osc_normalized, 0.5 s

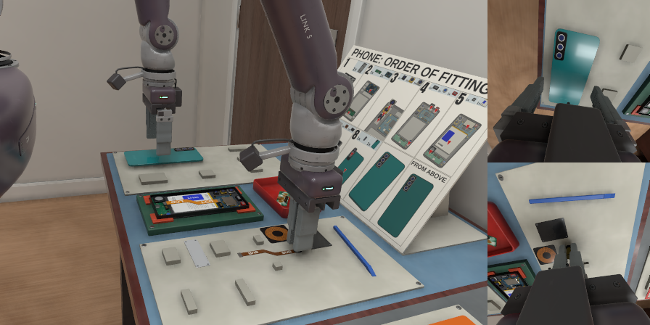R 506 -180 22, 1 0 -100, -1 -100 0, 9. L 373 213 43, 0 0 -100, 1 -100 0, 94. Base. Camera 194 -640 362, 38 84 -38, 92 -38 8

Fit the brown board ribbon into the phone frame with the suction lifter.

[-0.024, 0.046, 0.113, 0.000, 0.000, 0.000, 0.99, 0.000, 0.000, 0.000, 0.000, 0.000, 0.000, -1.00, 0.000, 0.000, 0.000]
